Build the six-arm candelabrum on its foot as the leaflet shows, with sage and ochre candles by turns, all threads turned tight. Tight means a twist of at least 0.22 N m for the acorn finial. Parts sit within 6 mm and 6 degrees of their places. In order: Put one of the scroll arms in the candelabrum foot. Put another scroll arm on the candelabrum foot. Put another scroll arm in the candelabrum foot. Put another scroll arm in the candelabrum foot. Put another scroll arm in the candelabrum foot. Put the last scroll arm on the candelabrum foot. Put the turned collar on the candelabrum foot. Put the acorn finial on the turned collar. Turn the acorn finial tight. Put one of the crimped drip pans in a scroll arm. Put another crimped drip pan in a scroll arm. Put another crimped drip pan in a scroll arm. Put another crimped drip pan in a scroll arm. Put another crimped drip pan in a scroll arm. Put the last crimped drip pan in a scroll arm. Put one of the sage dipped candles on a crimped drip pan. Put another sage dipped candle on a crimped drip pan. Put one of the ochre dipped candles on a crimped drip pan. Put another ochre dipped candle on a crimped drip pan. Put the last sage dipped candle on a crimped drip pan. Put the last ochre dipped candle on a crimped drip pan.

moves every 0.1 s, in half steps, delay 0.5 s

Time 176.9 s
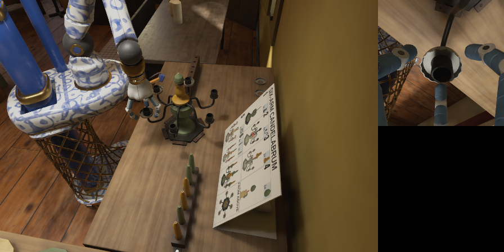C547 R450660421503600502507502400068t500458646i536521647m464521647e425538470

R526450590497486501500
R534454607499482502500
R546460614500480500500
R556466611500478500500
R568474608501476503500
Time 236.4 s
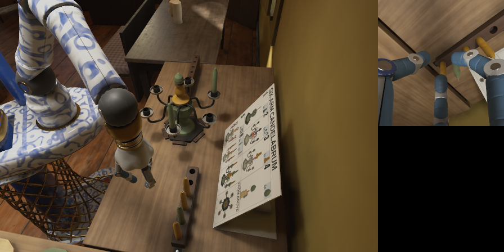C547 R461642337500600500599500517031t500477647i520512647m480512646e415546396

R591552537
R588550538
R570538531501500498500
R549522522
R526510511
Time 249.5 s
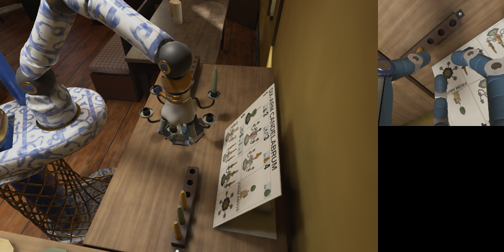C547 R487635361499600500599501517031t500476646i521512646m480512647e424551407

R501520483
hold
hold
hold
hold
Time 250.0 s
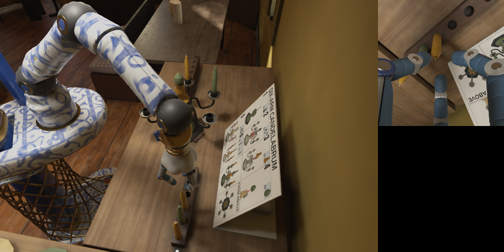C547 R486653339499600501599501517031t500476646i521512646m480512647e432563392

R497512501
R497528501
R497540501
R497546501
R497550501
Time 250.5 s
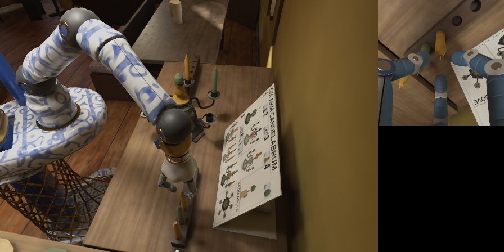C547 R486656337500600500599500517031t500476646i521512646m480512647e433565391

R500548500
R500544500
R500534500
R500520500
hold
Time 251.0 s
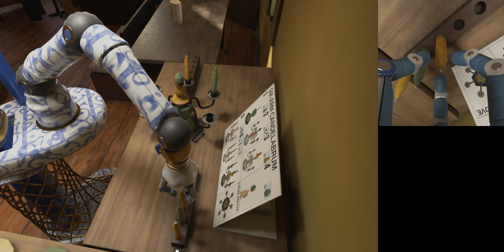C547 R486662337500600500599500517031t500476646i521512646m480512647e435567390

hold
hold
Rt500505500i496498500m505497500
Rt500511500i491495500m510495500
Rt500502500i497499500m503498499
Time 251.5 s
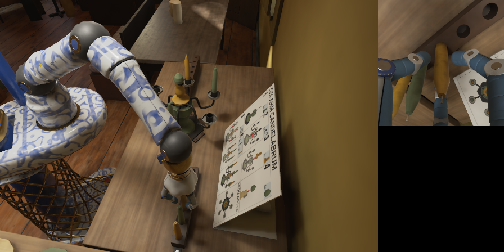C547 R486673337500600500599500517031t500476646i521512646m480512647e437572388

Rt500506498i491496497m509495496
Rt500503500i498499500m503498500
Ri497498501
Rt500501499i498499499m501499499
Rt500505496i491494494m508495494
Rt500510494i485491490m514492490
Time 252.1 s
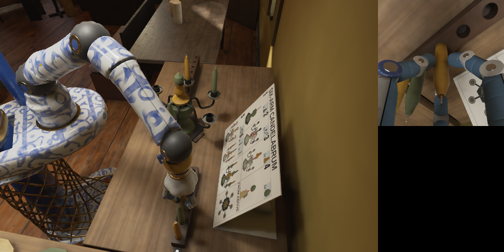C547 R486673337500600500599500517018t500484647i515509646m486508647e437572388

Rm514493491
R499490502
R500474500i487493493m513494493
R500456500e493482512
R500446500
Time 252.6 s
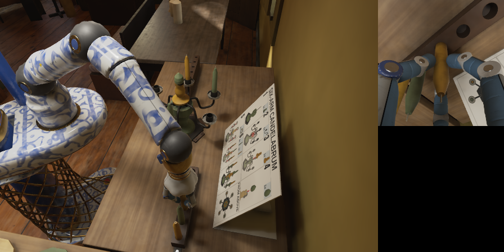C547 R486673337500600500599500517015t500484646i514508646m487507646e437572388

R489442511
R470444526
R449444546
R436444562
R430444575
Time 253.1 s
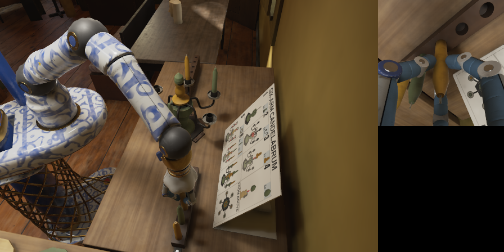C547 R486668337500600500599500517013t500485645i513507645m488506645e436569389

R432448582
R434452587
R440454594
R445456598
R452458601
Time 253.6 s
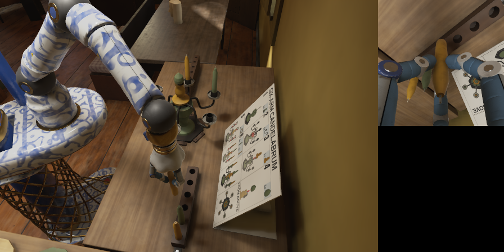C547 R477654346501600500599499517013t500485645i513508645m488507645e426554398

R459460606
R464462609
R472464612499500502500
R479468615
R488476614
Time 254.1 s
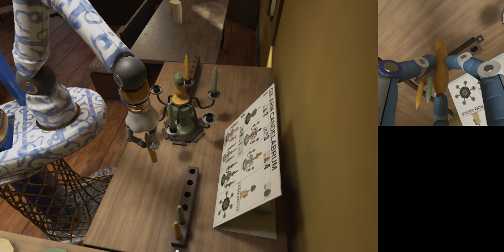C547 R461642370501600500599499517013t500485645i513508645m488507645e405537411

R494482610
R498494590
R501504561
R501510535
R501508518
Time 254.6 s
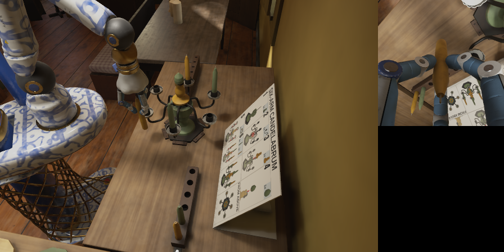C547 R452632398501600499599499517013t500485645i513508645m488507645e383531415

hold
hold
hold
R494506504506500502500
R489510506507500503500
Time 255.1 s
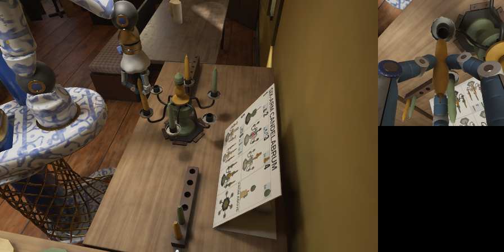C547 R452632418500600499599500517013t500485645i513508645m488507645e381530417

R491512505506500502500
R495510502
R497512501
R500512500
R500508500i487493492m514495493
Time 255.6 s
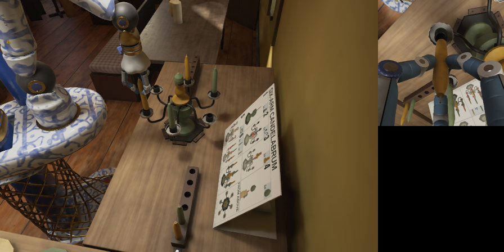C547 R451633419499600502599501517013t500485645i513508645m488507645e381530417

hold
R500500500
hold
hold
hold
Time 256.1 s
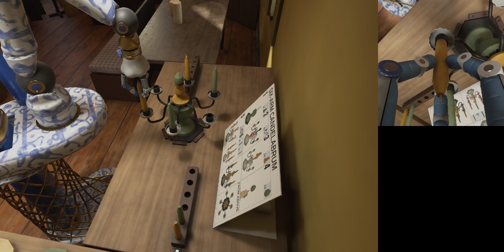C547 R450636420498600503599501517013t500485645i513508645m488507645e382530418

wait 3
R500510500
R500520500
R500524500
R500522500
hold
R500504500
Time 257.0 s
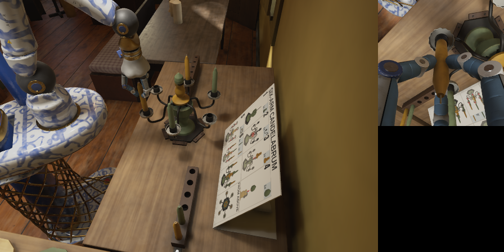C547 R450636420499600503599501517013t500485645i513508645m488507645e383531418

hold
hold
Rt500507497i489495495m510495495
Rt500502499i496498498m504498498
Rt500499500i501500500m499500500
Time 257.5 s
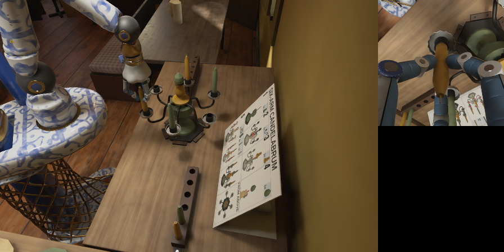C547 R450641420498600503599501517013t500485645i513508645m488507645e386531419

Rt500499500i501501500m499501500
Rt500498500i501501500m498501500
Rt500498500i502501500m498501500
Rt500496500i504502500m496502500
Ri503502500m497502500
Rt500496501i503502501m496503501
Rt500497501i502501501m496502501
Rt500497501i502501501
hold
Ri502501500m498501501
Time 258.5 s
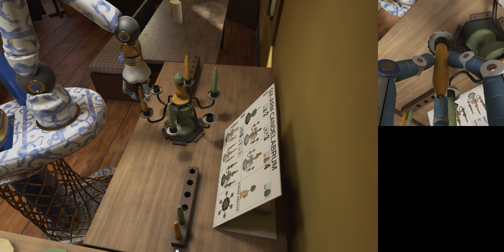C547 R450641420499600503599501517020t500482646i516509645m485509645e386531419

hold
R500496500
R500480500
R500460500
R501438498
R502428494
R510438476
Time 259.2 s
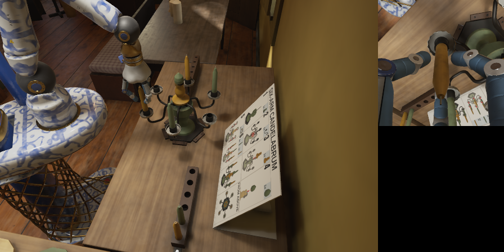C547 R450641420499600503599501517031t500477647i520512646m480512646e386531419

R520458450
R533488419
R541512396
R543528384498500499500
R544538382496500498500
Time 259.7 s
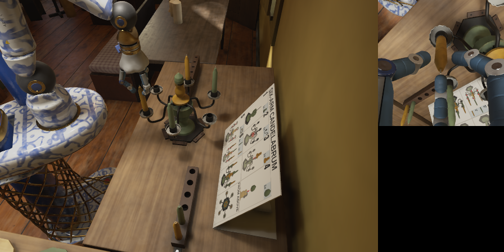C547 R450629419499600504599500517032t500476647i521512646m479512647e379530416

R543544384
R543548384e593534489
R543550384
R543552386
R542554387497500497500
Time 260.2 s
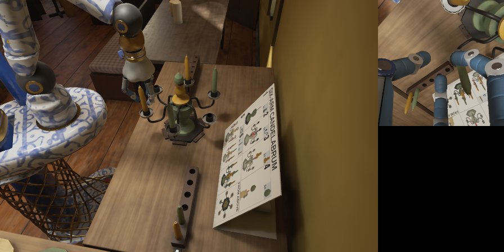C547 R458627398499600504599501517032t500476647i521512646m479512647e388532416

R543554386
R543552386
R542552387497500497500
R540548391
R537540399
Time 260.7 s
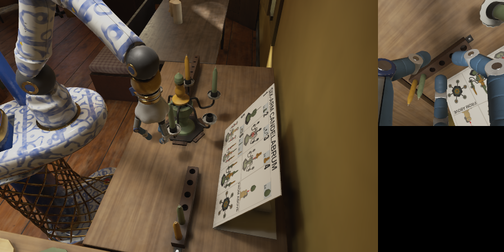C547 R469639368498600503599501517032t500476647i521512646m479512647e413542411

R528528421
R520516446
R511508474497500497500
hold
R502500501
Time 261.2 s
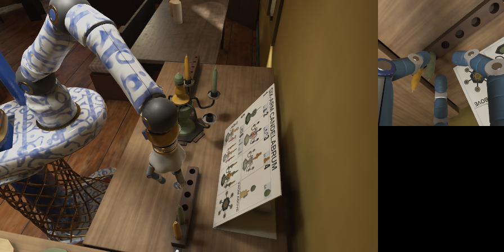C547 R480652338499600502598501517032t500476647i521512646m479512647e430559393

hold
R500502500
R497512501
R497526501
R498538499
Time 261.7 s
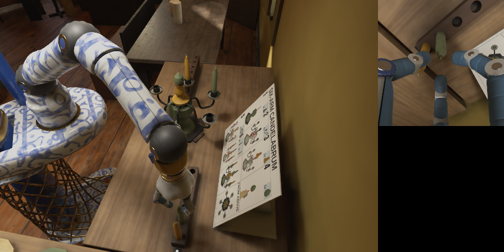C547 R484656326500600500598500517032t500476647i521512646m479512647e433569384

R500546500
R499550502
R499548502
R500542500
R500534500e511518500
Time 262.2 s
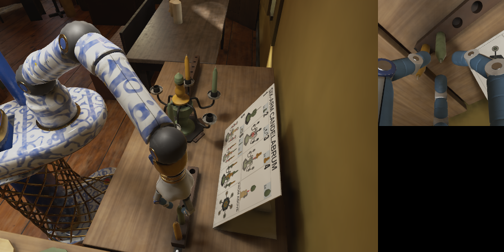C547 R484658326500600500598500517032t500476647i521512646m479512647e434570384

R498520499
hold
hold
hold
R502500501t500503500i499499500m503499500
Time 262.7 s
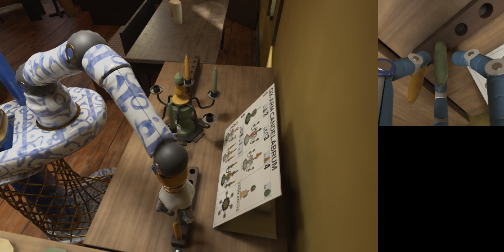C547 R484671326500600500598500517032t500476647i521512646m479512647e436575382

Rt500509500i494496500m507496500
Rt500511500i491495501m510495500
Rt500505500i491495501m505497500
Rt500504500i496498500m505497500
Rt500503499i497498498m504498498
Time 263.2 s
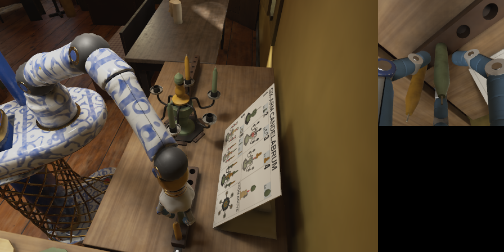C547 R484673326500600500598500517032t500476647i521512646m479512647e437576382

Rt500509496i491495494m510494494
Rt500513494i485492491m516491491
R500496500i485492491
R500480500t500512494i484491491m516491491
R500464500t500512493m516491490
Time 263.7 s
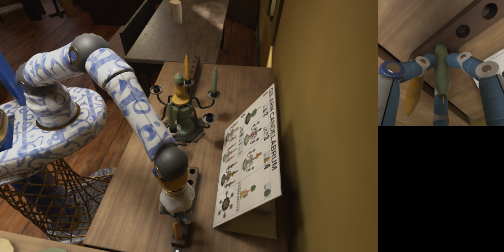C547 R484673326500600500598500517016t500485647i514508648m486508648e437576382

R499450502
R496440505
R485430526
R471426549
R463422569
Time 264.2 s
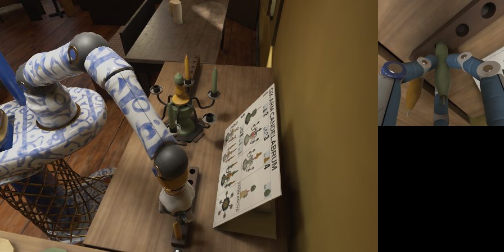C547 R484671326500600500598500517013t500487646i514508646m487507647e437575382

R459422578
R457422584
R457424588
R459426594
R461428594500500504500
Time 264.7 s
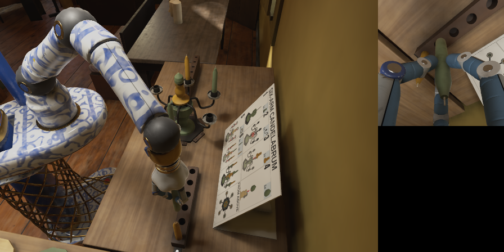C547 R480654333501600500598499517013t500487646i514508646m488507646e431564389

R462430597
R464432598
R467436601
R470438604
R474440606
